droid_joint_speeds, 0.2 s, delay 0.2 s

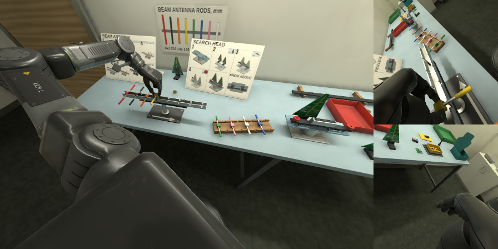R joints 64 124 -51 127 -89 61 -144, 278 -502 255, 1 1 -100, 92 -38 0, 96, tips 15 -12 123, 21 106 124, 4 106 125, -13 107 122, -28 104 102. L joints 48 103 -57 88 136 -72 -81, 311 536 146, 0 0 -100, -51 86 0, 5, tips 15 -33 124, 15 -61 125, 7 -45 63, -10 -42 56, -22 -42 51. Torso joints 299. Base. Head 45 50. Camera 60 55 543, 43 45 -79, 70 -71 -2

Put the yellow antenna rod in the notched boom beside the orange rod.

[0.00, 0.00, 0.00, 0.00, 0.00, 0.00, 0.00, 0.00, 0.000, 0.000, 0.000, 0.000, 0.000, 0.000, 0.000, 0.000, 0.000, 0.000, 0.000, 0.000, 0.000, 0.000, 0.000, -0.01, -0.01, -0.07, 0.00, 0.02, 0.07, -0.05, 1.00, 0.000, 0.000, 0.000, 0.000, 0.000, 0.000, 0.000, 0.000, 0.000, 0.000, 0.000, 0.000, 0.000, 0.000, 0.000, 0.000, 0.000, 0.000, 0.00, 0.00, 0.00]
